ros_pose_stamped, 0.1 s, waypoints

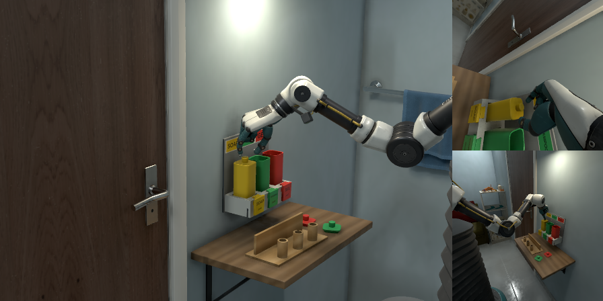R 624 -385 255, 27 -27 -92, 88 46 12, 20, tips 14 23 124, 15 73 125, 6 43 70, -10 40 61, -22 40 55. Base. Camera 523 1442 753, 9 -96 -26, -100 -9 1
pose: {position: {x: 0.6243, y: -0.3847, z: 0.2552}, orientation: {x: 0.519, y: 0.833, z: -0.046, w: 0.189}}
gripper: {position: 0.0200}
thumb: {thumb_x: 0.0142, thumb_y: 0.0231, thumb_z: 0.1238}
index: {index_x: 0.0152, index_y: 0.0731, index_z: 0.1252}
middle: {middle_x: 0.0064, middle_y: 0.0431, middle_z: 0.0699}
ring: {ring_x: -0.0100, ring_y: 0.0399, ring_z: 0.0607}
little: {little_x: -0.0222, little_y: 0.0403, little_z: 0.0549}
base: {forward: 0.0000, left: 0.0000, turn_left: 0.000}

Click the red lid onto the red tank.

pose: {position: {x: 0.5954, y: -0.3975, z: 0.2552}, orientation: {x: 0.456, y: 0.870, z: -0.039, w: 0.184}}
gripper: {position: 0.0199}
thumb: {thumb_x: 0.0146, thumb_y: 0.0224, thumb_z: 0.1239}
index: {index_x: 0.0149, index_y: 0.0714, index_z: 0.1252}
middle: {middle_x: 0.0064, middle_y: 0.0434, middle_z: 0.0740}
ring: {ring_x: -0.0103, ring_y: 0.0402, ring_z: 0.0622}
little: {little_x: -0.0211, little_y: 0.0386, little_z: 0.0585}
base: {forward: 0.0001, left: -0.0001, turn_left: 0.000}
